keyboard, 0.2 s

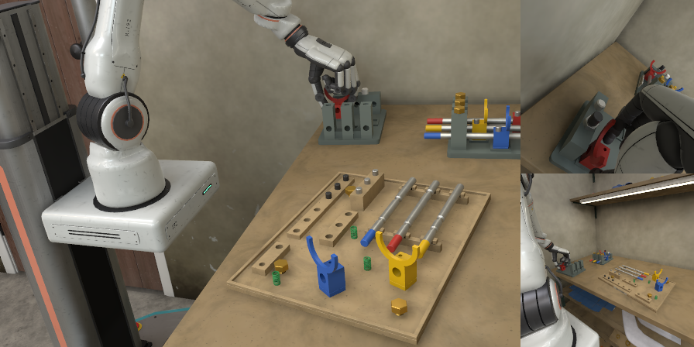R 141 482 1406, 2 100 0, 96 -2 -29, 25, tips 21 34 177, 21 99 179, 9 62 105, -14 57 94, -31 56 84. Base. Camera 541, -6 42 90, 99 13 0

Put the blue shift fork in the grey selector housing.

> r7
